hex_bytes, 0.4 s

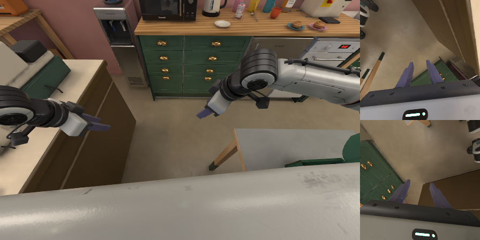R 103 386 305, -21 92 34, -60 16 -79, 68. L -318 418 250, 7 92 39, -83 -17 54, 44. Base. Head -5 57. Camera 548, 0 84 54, 100 0 0

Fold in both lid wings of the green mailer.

800800800800800800785800800800800800800A8C8277FF74B800800
